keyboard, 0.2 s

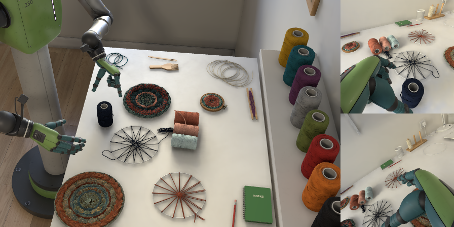R -283 1141 966, 64 50 58, 66 2 -75, 96, tips 15 -12 123, 21 106 124, 4 106 125, -13 107 122, -28 104 102. L -204 1265 1293, -12 82 -56, -97 2 25, 70, tips 15 12 123, 15 -104 124, 6 -44 74, -10 -40 67, -21 -39 60. Camera 1408, 3 73 68, 100 -4 0

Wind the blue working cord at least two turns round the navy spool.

L> d8 r1 s3 i2 e3 l2 x23 thumb 0 -10 1 index 0 10 1
